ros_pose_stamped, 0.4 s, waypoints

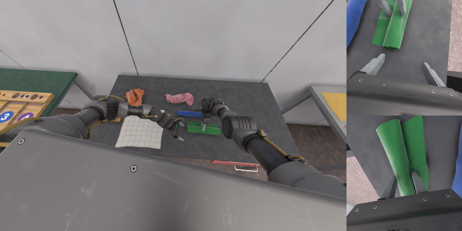R 509 -129 829, -42 -5 -91, 90 11 -42, 41. L 431 17 843, 8 -56 -82, -99 -15 0, 100. Base. Head 12 60. Camera 116 14 1622, 49 10 -87, 21 -98 0
right_pose: {position: {x: 0.5093, y: -0.1293, z: 0.8292}, orientation: {x: -0.649, y: -0.730, z: 0.162, w: 0.142}}
right_gripper: {position: 0.0413}
left_pose: {position: {x: 0.4314, y: 0.0167, z: 0.8434}, orientation: {x: 0.723, y: -0.623, z: 0.225, w: 0.197}}
left_gripper: {position: 0.0995}
base: {forward: 0.0000, left: 0.0000, turn_left: 0.000}
head: {pan: 0.210, tilt: 1.048}

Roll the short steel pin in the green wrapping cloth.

right_pose: {position: {x: 0.5079, y: -0.1298, z: 0.8277}, orientation: {x: -0.649, y: -0.730, z: 0.163, w: 0.142}}
right_gripper: {position: 0.0360}
left_pose: {position: {x: 0.4314, y: 0.0167, z: 0.8435}, orientation: {x: 0.723, y: -0.623, z: 0.225, w: 0.197}}
